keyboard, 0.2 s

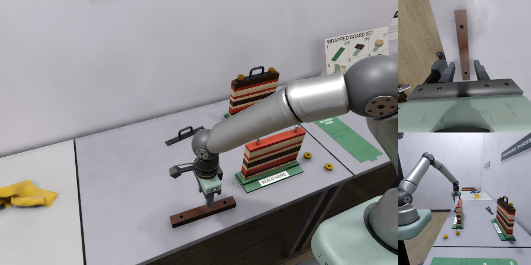R 15 680 452, -1 100 -1, -35 0 94, 46. Camera 777, 0 68 74, 100 1 0

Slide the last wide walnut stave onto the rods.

> a3 f14 s3
